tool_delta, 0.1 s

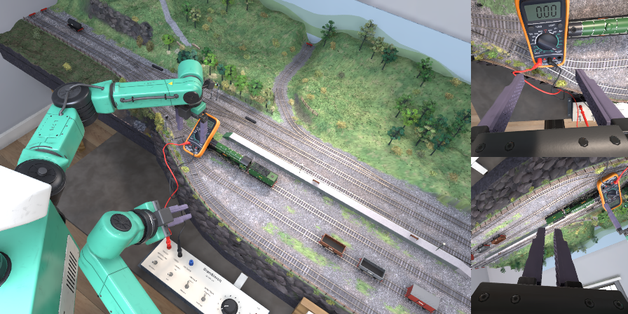R -58 743 425, 50 64 59, -42 -42 81, 13. L -68 822 760, 0 100 1, 84 0 -55, 80. Camera 936, 7 77 63, 100 -9 0

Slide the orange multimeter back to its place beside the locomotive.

R500500499 L471500465500499500500
